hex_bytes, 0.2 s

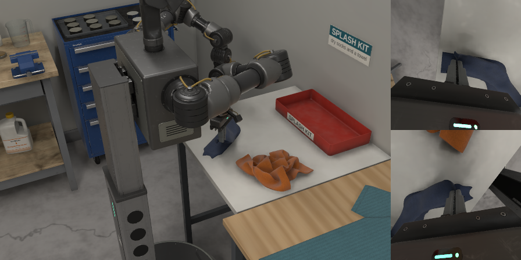R 58 1070 1524, 1 100 3, -50 3 -86, 2. L 75 1070 1867, 1 100 -4, 41 -4 -91, 2. Base. Camera 1990, -3 56 83, 100 5 0

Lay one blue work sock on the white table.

74887F9259097FC805FF474878C9216F97FD7EFFFF800800800
